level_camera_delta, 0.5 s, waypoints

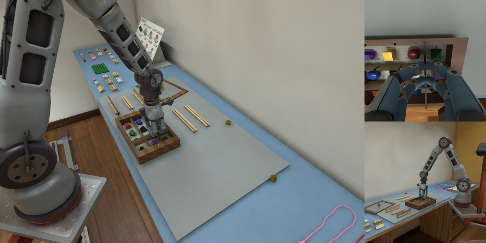R -115 572 633, 1 100 -1, 54 -1 -84, 0, tips 18 -6 146, 18 7 146, -18 7 146, -18 -6 146. Base. Camera 1402, 0 63 77, 100 0 0

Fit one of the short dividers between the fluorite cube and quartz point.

R500504500500500500500t500526484i500463472m500461473r500537474 B500500500
